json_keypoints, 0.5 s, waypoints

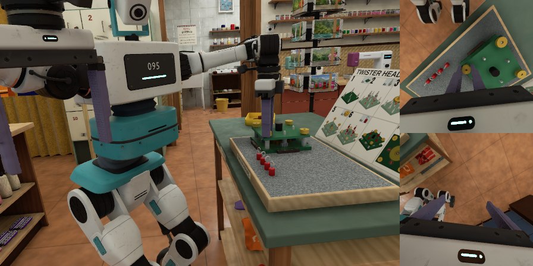R 330 -386 218, 0 0 -100, 0 -100 0, 128. L 428 188 101, 0 0 -100, -14 99 0, 26. Base. Camera 707 -564 333, -56 78 -28, 82 57 -6
{"right": {"points": [330.2, -386.1, 338.2, 330.3, -312.1, 218.2, 330.1, -460.1, 218.2]}, "left": {"points": [428.4, 187.6, 220.8, 425.4, 210.4, 100.8, 431.6, 165.0, 100.8]}, "base": [0.0, 0.0, 0.000]}

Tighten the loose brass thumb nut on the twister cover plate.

{"right": {"points": [330.4, -386.1, 338.5, 330.5, -312.1, 218.5, 330.3, -460.1, 218.5]}, "left": {"points": [428.4, 187.6, 220.7, 436.0, 194.3, 100.7, 420.9, 181.0, 100.7]}}
